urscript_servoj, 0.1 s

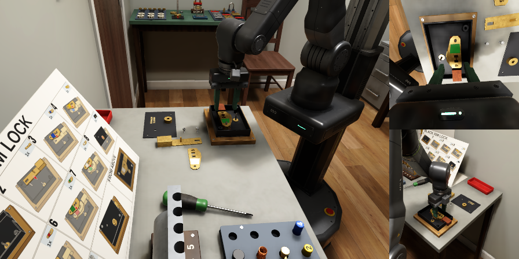R joints 3 29 109 0 42 116, 423 -83 70, -1 0 -100, 87 -48 -1, 48. Torso joints 416. Base. Camera 942 434 489, -50 -65 -58, -81 59 3
servoj([0.0497, 0.5082, 1.9038, 0.0037, 0.7368, 2.0236])
rq_move(143)
set_torso([0.416])
set_base([0.000, 0.000, 0.0000])

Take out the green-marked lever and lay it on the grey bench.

servoj([0.0477, 0.5191, 1.9118, -0.0014, 0.7107, 2.0295])
rq_move(150)
